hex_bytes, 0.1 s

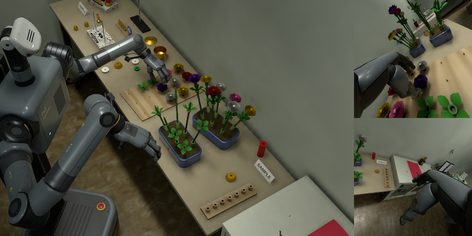R -109 1073 790, 0 100 0, 98 0 -19, 96, tips 17 -13 122, 29 106 123, 6 107 125, -18 107 121. L -75 1489 1543, 25 95 -19, -76 32 57, 61, tips 17 -8 123, 27 -85 125, 6 -86 125, -13 -40 67. Base. Camera 2333, 1 76 65, 100 -1 0

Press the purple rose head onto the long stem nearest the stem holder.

8008008008008008000008008008008008008008008008008008008008038048738008008005DD800800800800800800800800800800800800800800800
